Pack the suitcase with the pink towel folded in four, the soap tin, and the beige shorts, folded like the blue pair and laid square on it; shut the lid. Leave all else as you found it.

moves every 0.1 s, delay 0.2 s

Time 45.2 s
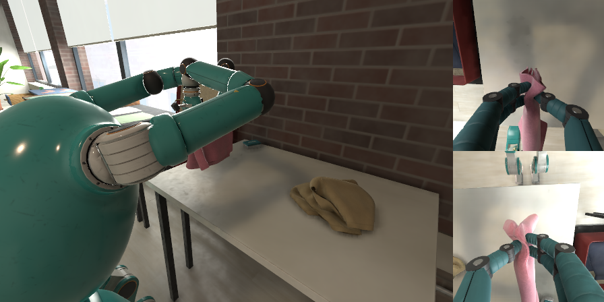C522 R470563447500600500426500568004t500482645i512503646m488503646e520522394 L500566481500600500574500432004t500515644i512497647m488492645e426519479

hold
hold
hold
hold
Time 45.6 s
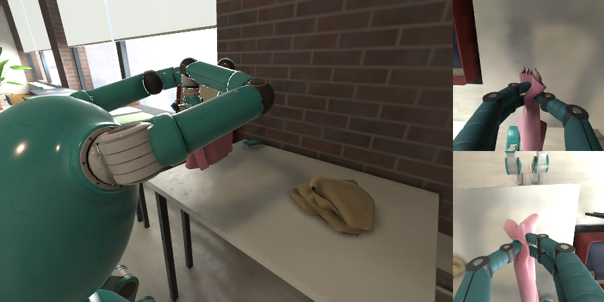C522 R470563447500600500426500568004t500482645i512503646m488503646e520522394 L500566481500600500574500432004t500515644i512497647m488492645e426519479

hold
hold
hold
hold
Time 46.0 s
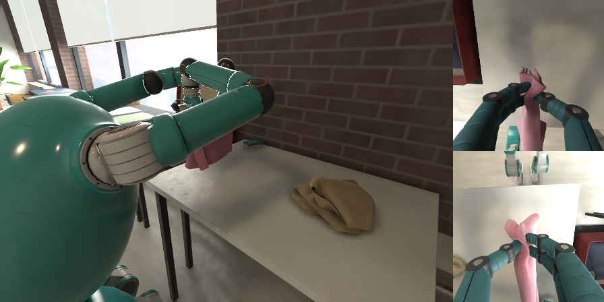C522 R470563447500600500426500568004t500482645i512503646m488503646e520522394 L500566481500600500574500432004t500515644i512497647m488492645e426520479

hold
B500503500
B501506500
B501509500
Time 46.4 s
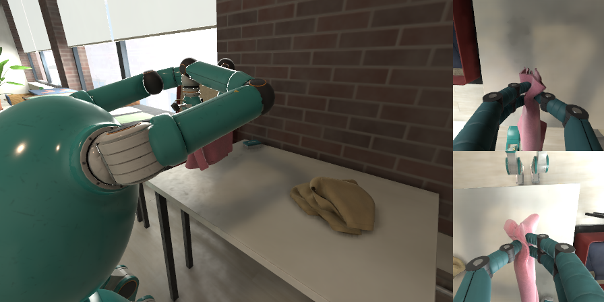C522 R470563447500600500426500568004t500482645i512503646m488503646e520522394 L500566481500600500574500432004t500515644i512497647m488492645e426520479

B501513499
B501516499
B501518499
B502521500
